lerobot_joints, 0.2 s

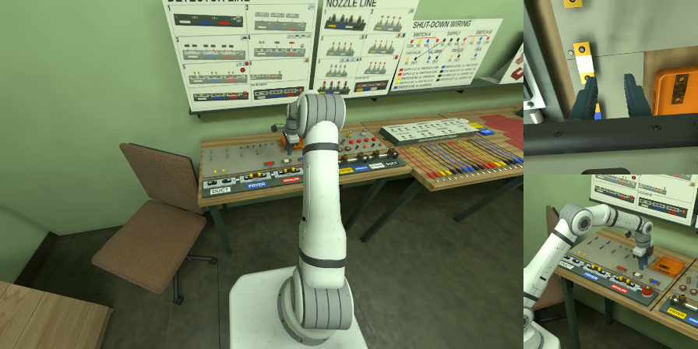R joints 10 44 76 1 56 77, 709 -112 49, 7 0 -100, 100 5 7, 31. Torso joints 410. Camera 3 138 627, 69 -11 -72, -15 -99 0
{"j1.pos": 10.2, "j2.pos": 44.1, "j3.pos": 76.2, "j4.pos": 1.1, "j5.pos": 56.0, "j6.pos": 76.6, "grip.pos": 28, "t1.pos": 410.4}

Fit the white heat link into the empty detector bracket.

{"j1.pos": 9.4, "j2.pos": 41.7, "j3.pos": 81.6, "j4.pos": 0.4, "j5.pos": 56.0, "j6.pos": 77.8, "grip.pos": 28, "t1.pos": 410.3}
